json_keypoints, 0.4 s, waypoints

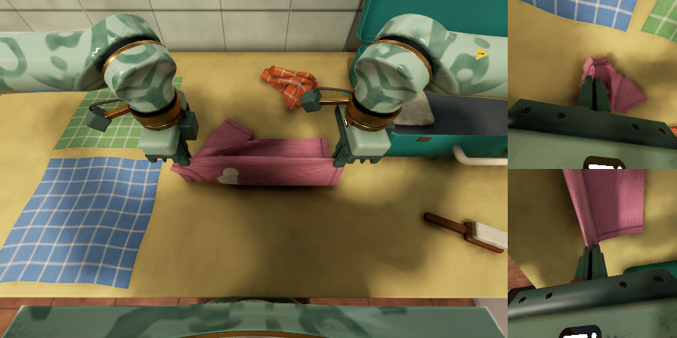R 420 -166 868, 0 0 -100, 100 1 0, 4. L 422 137 868, 1 -1 -100, 100 -1 1, 4. Base. Head 0 60. Camera 185 0 1239, 50 0 -87, 0 -100 0
{"right": {"points": [420.4, -166.2, 987.8, 408.5, -166.1, 867.8, 432.1, -165.9, 867.7]}, "left": {"points": [421.7, 137.9, 987.8, 434.1, 136.9, 867.9, 410.6, 137.1, 867.7]}, "base": [0.0, 0.0, 0.000], "head": [0.002, 1.048]}

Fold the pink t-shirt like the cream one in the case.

{"right": {"points": [388.0, -165.1, 959.8, 378.0, -166.0, 839.8, 398.2, -165.9, 839.8]}, "left": {"points": [390.9, 137.8, 960.3, 401.8, 137.3, 840.3, 381.5, 137.4, 840.2]}, "base": [0.1, 0.3, 0.000]}
